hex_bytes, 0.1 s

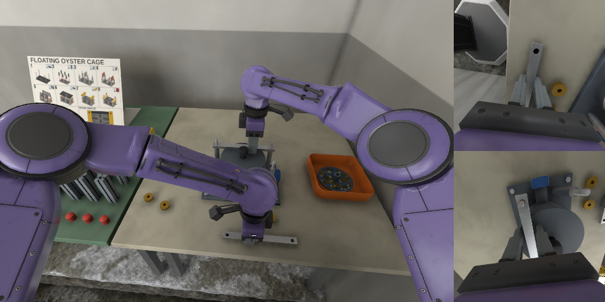R 82 429 492, 0 100 0, -9 0 -100, 30. L 62 542 249, 0 100 0, 9 0 100, 18. Base. Camera 556, 0 68 74, 100 0 0

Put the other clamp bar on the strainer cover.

8008007B3800800800AF78008007F8800800800FFF800800800
